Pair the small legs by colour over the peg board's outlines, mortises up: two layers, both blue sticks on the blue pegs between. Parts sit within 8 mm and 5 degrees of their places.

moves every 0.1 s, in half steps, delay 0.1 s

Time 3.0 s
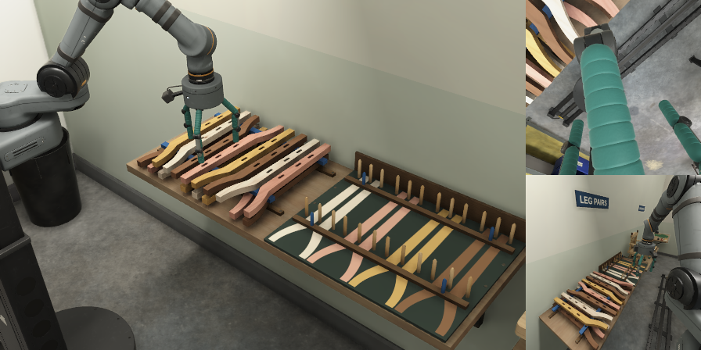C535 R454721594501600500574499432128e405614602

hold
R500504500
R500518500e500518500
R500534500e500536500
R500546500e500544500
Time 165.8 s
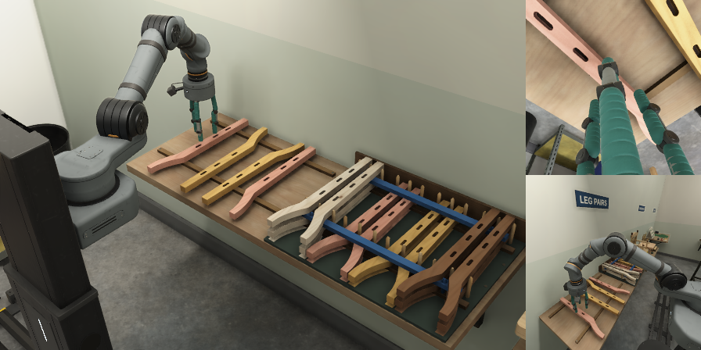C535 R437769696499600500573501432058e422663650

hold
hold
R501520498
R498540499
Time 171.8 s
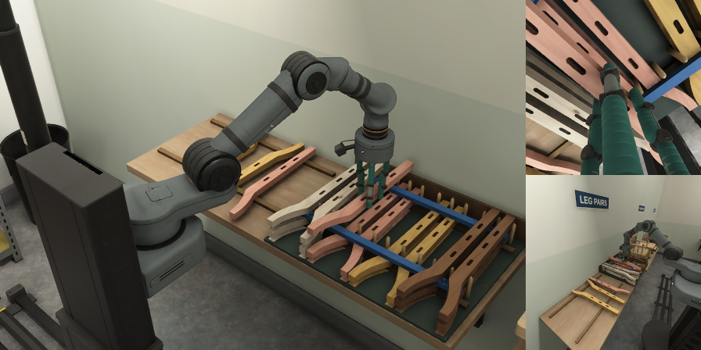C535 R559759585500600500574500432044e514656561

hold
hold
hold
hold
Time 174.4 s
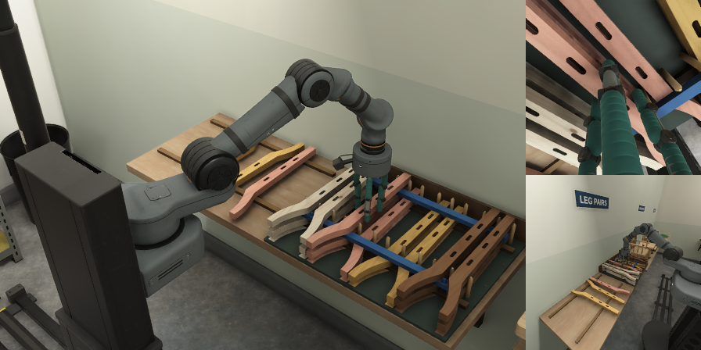C535 R558769585500600500574500432052e516660562

R453444541
R431458565
R417480578
R412494582500498500500
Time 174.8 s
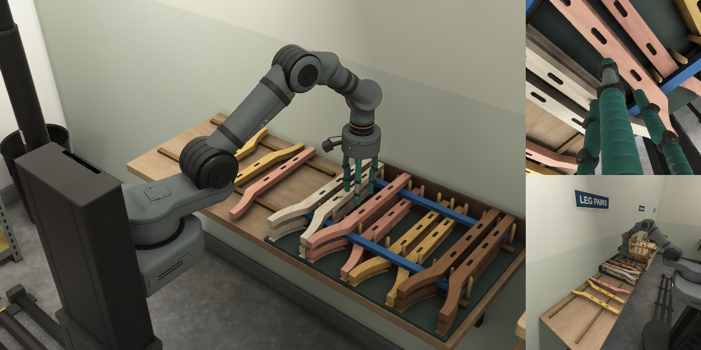C535 R547759595500600500574500432057e505652569

R411500581
R410500579
R411500581
R412500582
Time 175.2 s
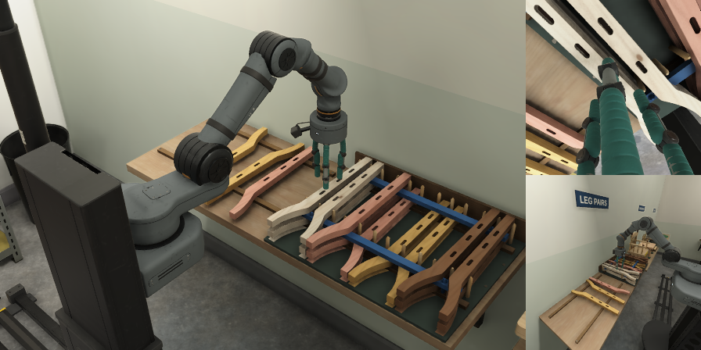C535 R528759613500600501574500433057e493649581

R411500581
R411502581500498500500
R412506579
R418520576
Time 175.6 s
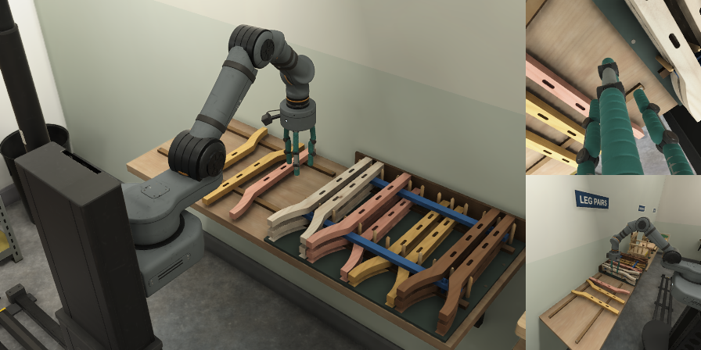C535 R508759631500600500575500433057e481651593

R426538569
R449548548
R476546523
R494528506
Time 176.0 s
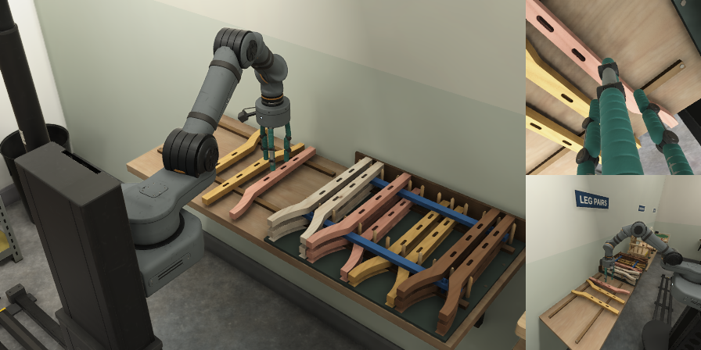C535 R494767644500600500575500434057e474658603

R500510500
hold
hold
R502520496500498500500
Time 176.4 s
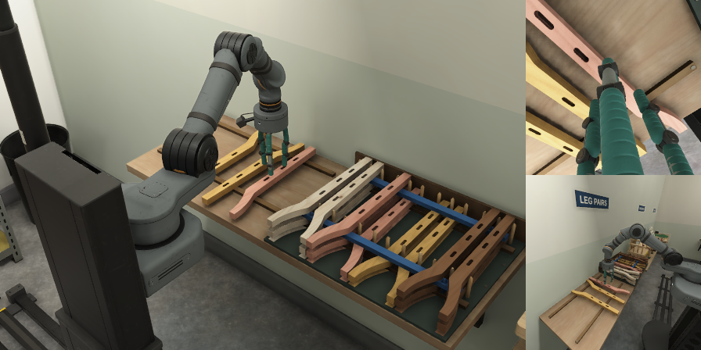C535 R494770644500600500575500434057e475659603

R503540495499498502500
R502546496499498502500
R503540499
R500534500
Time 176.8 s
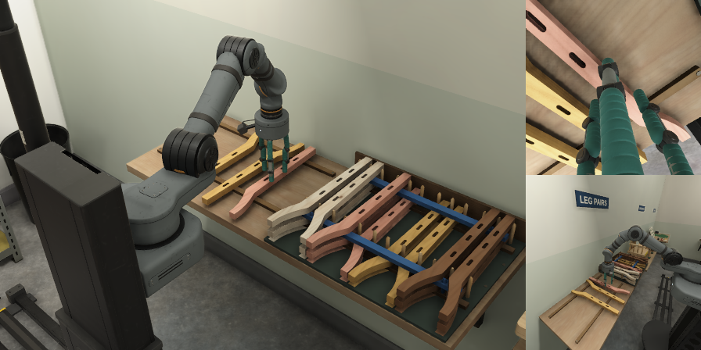C535 R494778644499600500576500435057e476664605

R500526500
R500516500
hold
hold
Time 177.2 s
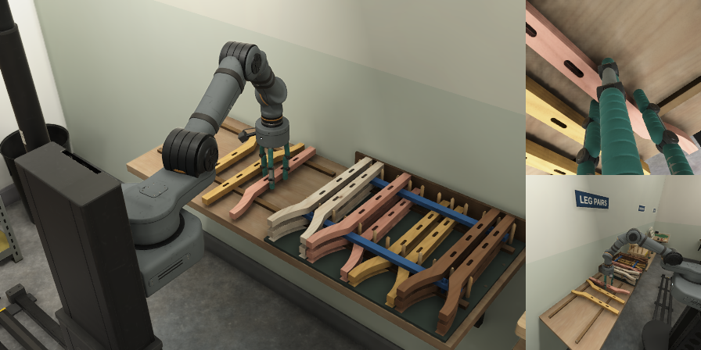C535 R494782644499600500576500435057e477667606

R500498500500500500475
hold
hold
hold
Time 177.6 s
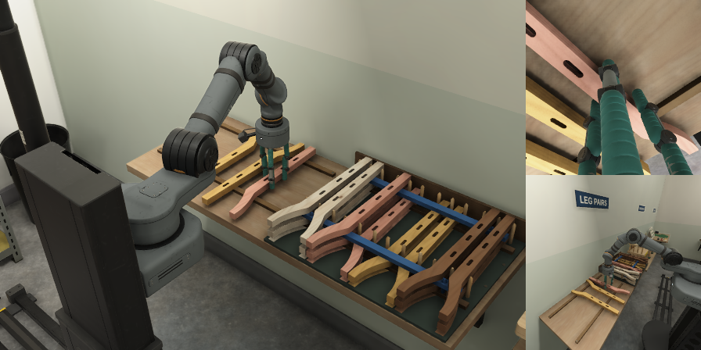C535 R494782644499600500576500435046e477667606

R500500500
hold
hold
hold
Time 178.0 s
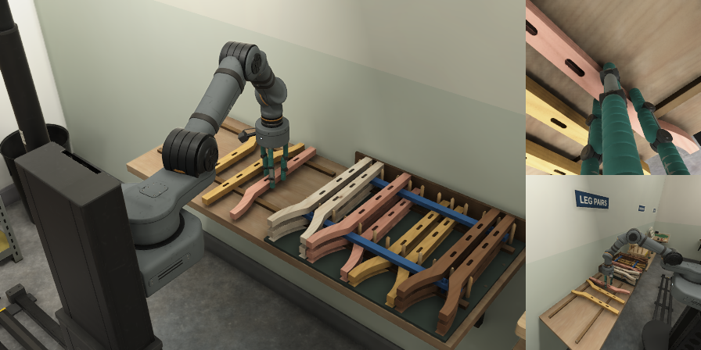C535 R494782644499600500576500435044e477667606

R500478500501500498500
R500454500
R506422494
R518402483
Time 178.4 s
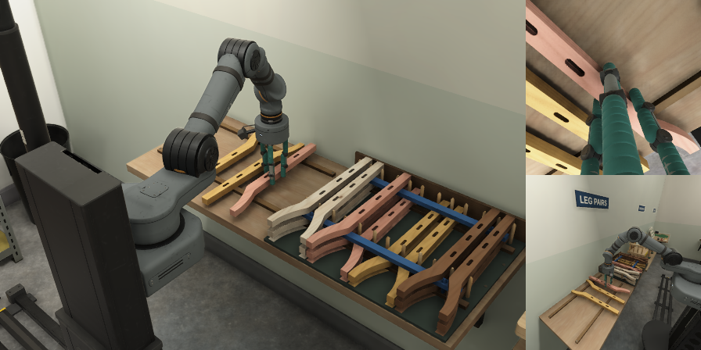C535 R494776643500600500576500435044e476660603

R544410460
R568436437
R585466423
R589486419
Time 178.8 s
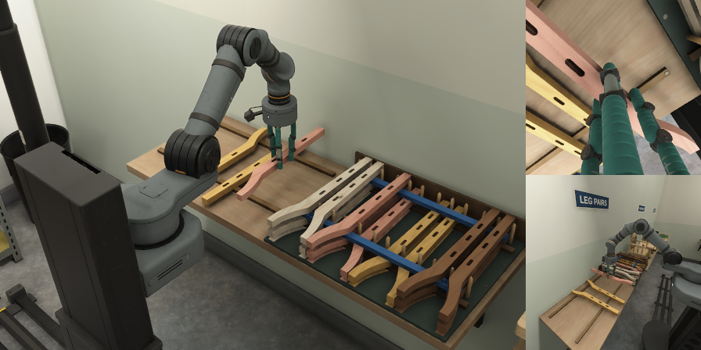C535 R505759633500600501576500435044e482650591

R590496417
R590500417
R590500417
R592500418
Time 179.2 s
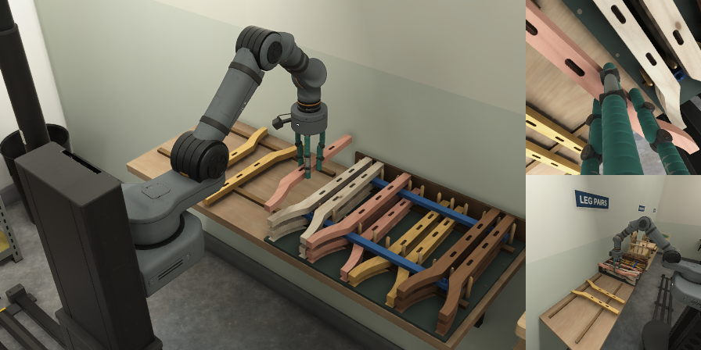C535 R525758615500600500576500435044e495649579

R589500419
R590498417
R590498417
R592500418
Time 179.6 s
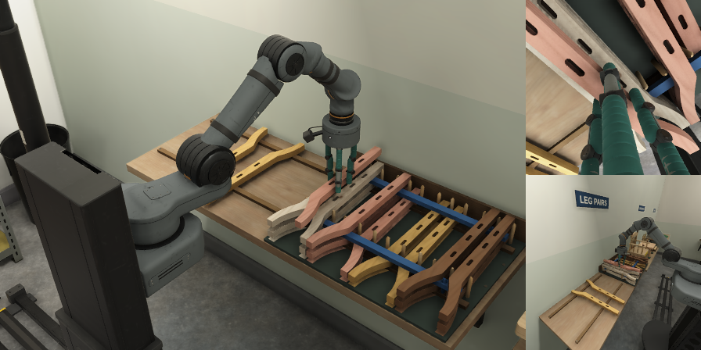C535 R545758597500600500576500435044e507652567

R588502421
R581506426
R562512445
R541514466
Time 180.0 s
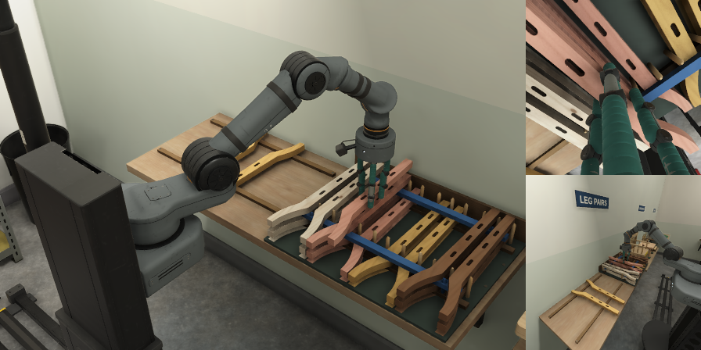C535 R563759580500600500576500435044e517659557

R520508484
hold
hold
hold
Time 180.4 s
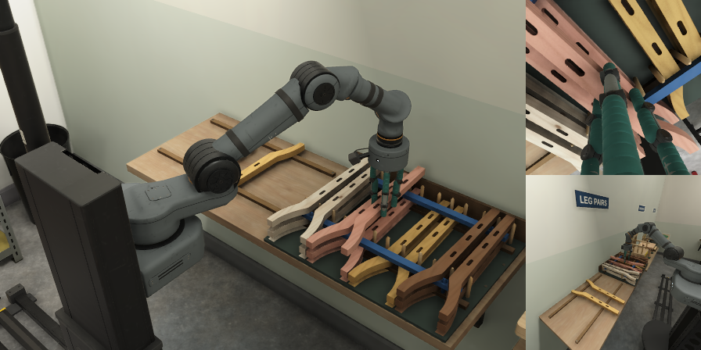C535 R567761577500600500576500435044e519660556

R500514500
R499530502501500503500
R499536502
R502534501
